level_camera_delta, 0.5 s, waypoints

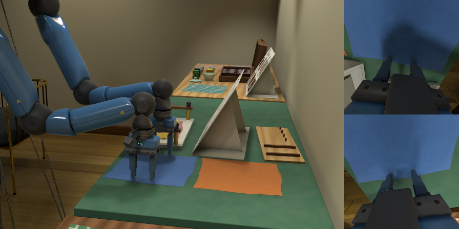R -82 514 1204, 0 100 0, 97 0 -22, 50. L -30 514 1435, 0 100 0, -98 0 22, 50. Base. Camera 1338, 0 26 97, 100 -2 0

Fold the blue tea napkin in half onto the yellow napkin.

R499510500500500500500 L501508500500500500500 B500500500
